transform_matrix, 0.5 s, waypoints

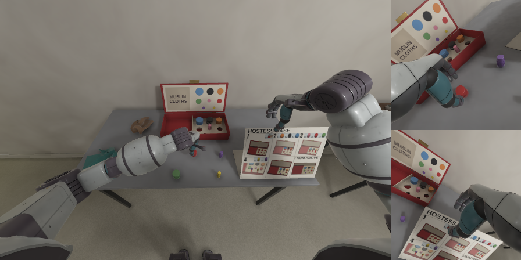R 541 -346 333, 3 0 -100, 100 -6 3, 59, tips 21 18 153, 30 98 155, 5 98 155. L 574 9 75, 0 0 -100, -97 24 0, 58, tips 21 -19 154, 30 -98 155, 6 -97 155. Base. Head 0 48. Camera 127 0 732, 67 0 -74, 0 -100 0
right matrix: 0.064 0.998 0.026 0.541 0.998 -0.064 -0.002 -0.346 -0.001 0.026 -1.000 0.333; gripper: 0.059; thumb: 0.021 0.018 0.153; index: 0.030 0.098 0.155; middle: 0.005 0.098 0.155
left matrix: -0.241 -0.970 -0.005 0.574 -0.970 0.241 -0.002 0.009 0.003 0.004 -1.000 0.075; gripper: 0.058; thumb: 0.021 -0.019 0.154; index: 0.030 -0.098 0.155; middle: 0.006 -0.097 0.155
base: 0.000 0.000 0.000
head: 0.000 0.837

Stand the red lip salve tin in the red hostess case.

right gripper: 0.060
left matrix: -0.242 -0.970 -0.004 0.573 -0.970 0.242 -0.003 0.009 0.004 0.003 -1.000 0.049; gripper: 0.047; thumb: 0.021 -0.025 0.153; index: 0.030 -0.094 0.155; middle: 0.006 -0.094 0.154
head: 0.002 0.836
